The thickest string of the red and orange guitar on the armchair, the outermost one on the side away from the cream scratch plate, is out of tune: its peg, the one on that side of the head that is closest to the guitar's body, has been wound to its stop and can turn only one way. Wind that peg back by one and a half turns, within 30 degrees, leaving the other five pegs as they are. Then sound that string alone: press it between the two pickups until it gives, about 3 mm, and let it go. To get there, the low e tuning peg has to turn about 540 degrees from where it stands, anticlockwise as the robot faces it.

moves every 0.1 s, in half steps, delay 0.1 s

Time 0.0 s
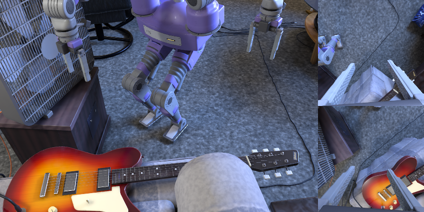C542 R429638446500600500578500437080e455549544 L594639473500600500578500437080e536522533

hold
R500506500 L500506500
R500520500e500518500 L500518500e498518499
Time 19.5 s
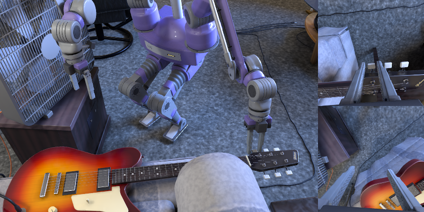C542 R429658446500600500578500437080e454569544 L582699405502597474599500510028e550570484

L502500501503500479500
L502502501505500465500
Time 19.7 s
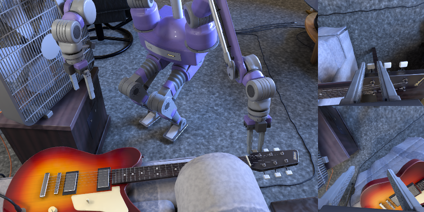C542 R429658446500600500578500437080e454569544 L583699405508596475599495510028e548570484

L502500501506500452500
L503498499506500443500
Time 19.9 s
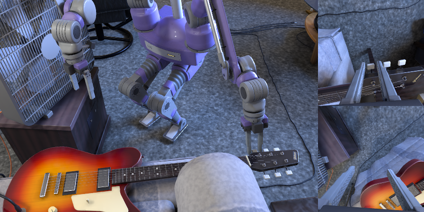C542 R429658446500600500578500437080e454569544 L583699406517596476598485510028e547570484

L503498499505500441500
L503498499506500439500
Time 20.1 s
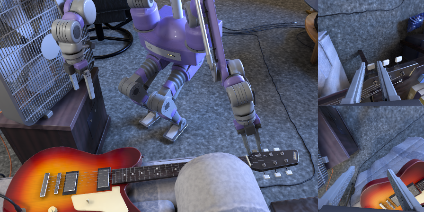C542 R429658446500600500578500437080e454569544 L583699405542588479591459509028e539573481

L502498501506500439500
L503498499505498441500
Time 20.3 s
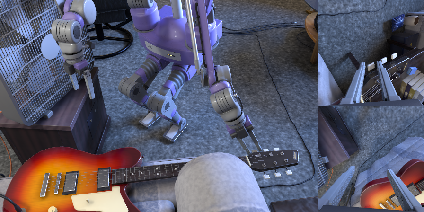C542 R429658446500600500578500437080e454569544 L584699405556580480583444508028e537575480

L503498499505498445500
L500498500504500458500
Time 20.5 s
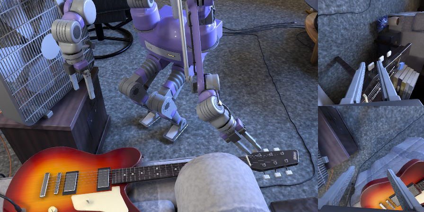C542 R429658446500600500578500437080e454569544 L584699405573566481568427507028e533582476

L499498502502500472478
L500498500502500486500
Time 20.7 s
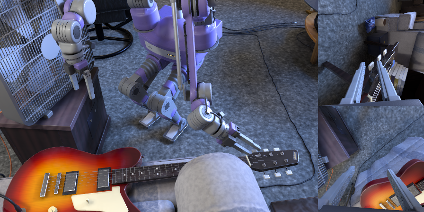C542 R429658446500600500578500437080e454569544 L584699405584552482553415506028e529589472

hold
hold
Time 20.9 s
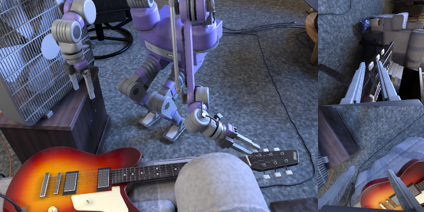C542 R429658446500600500578500437080e454569544 L584698405586548483550414505023e529590471

hold
hold
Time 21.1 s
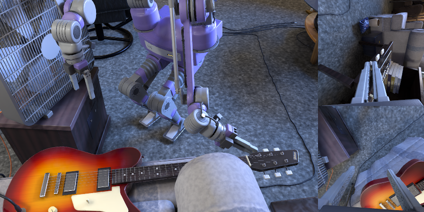C542 R429658446500600500578500437080e454569544 L584698405586548483550413505006e529590471

hold
L502502501500500500497
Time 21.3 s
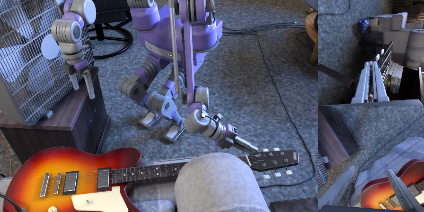C542 R429658446500600500578500437080e454569544 L584698405586548483550413505006e529590471

L502502501500500500504
hold
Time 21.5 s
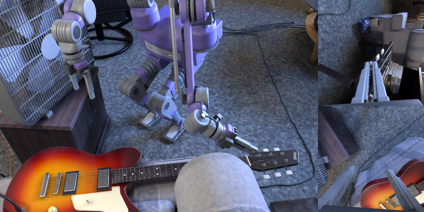C542 R429658446500600500578500437080e454569544 L584698405586548483550413505006e529590471

hold
hold
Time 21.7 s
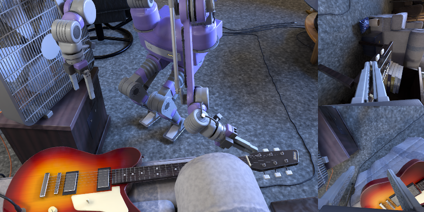C542 R429658446500600500578500437080e454569544 L584698405586548483550413505006e529590471

hold
L501502503500500511500
L501502503499500522500
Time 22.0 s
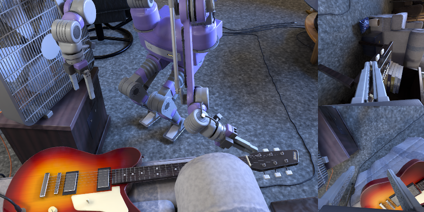C542 R429658446500600500578500437080e454569544 L584698405586549483550414505006e529589472

L501502503497500536500
L501504503495498550500
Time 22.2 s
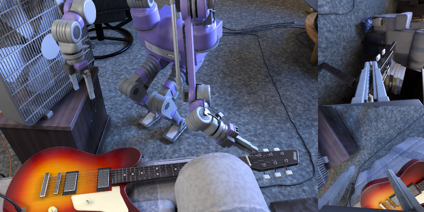C542 R429658446500600500578500437080e454569544 L584698405582555482556418506006e530587473

L501504503495498559500
L499506502496500562500
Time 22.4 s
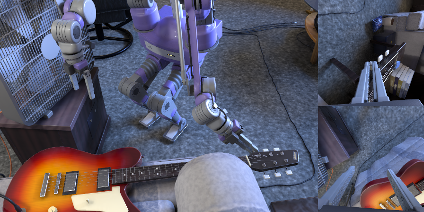C542 R429658446500600500578500437080e454569544 L583699405570568481571430507006e533580476

L499506502494500561500
L499506502494498561500
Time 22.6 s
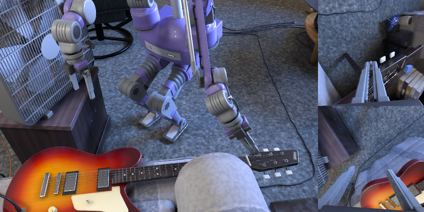C542 R429658446500600500578500437080e454569544 L583699405552583479585448508006e538574480

L499506502495498564500
L497506503495498564500
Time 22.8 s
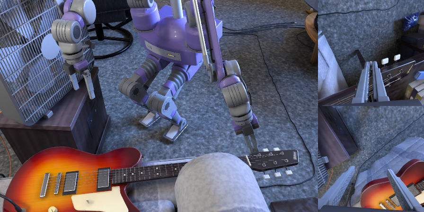C542 R429658446500600500578500437080e454569544 L583699405526594476597476510006e546570484

L497506503496498562500
L497504501495500559500
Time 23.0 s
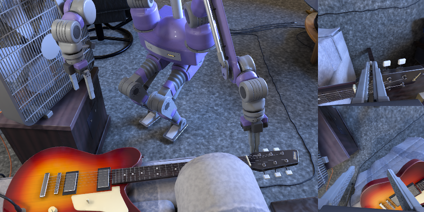C542 R429658446500600500578500437080e454569544 L583699405508596474599494510006e549570484

L497504501495500559500
L496504500495500555500
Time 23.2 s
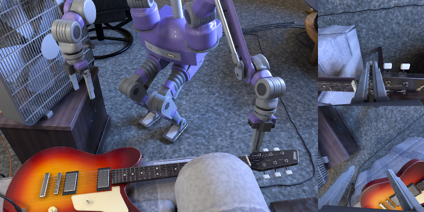C542 R429658446500600500578500437080e454569544 L582699405480594471597523510006e559574482

L497504501497500540500
L497502501499500526512
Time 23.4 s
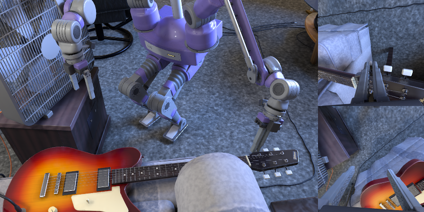C542 R429658446500600500578500437080e454569544 L582699405466589470592539510006e562576481

L497504501501500513500
L497504501500502504500
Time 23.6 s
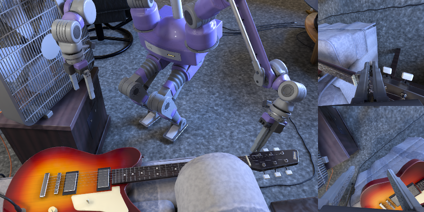C542 R429658446500600500578500437080e454569544 L582699405456584469587549509008e567579480

hold
L500500500501500498500
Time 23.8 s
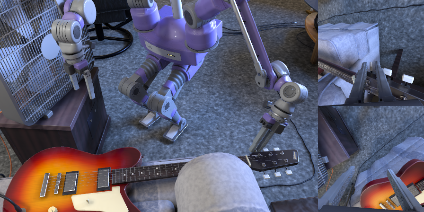C542 R429658446500600500578500437080e454569544 L582699405455584469586550508018e567580479

L500500500502498490500
L501500498503500479500
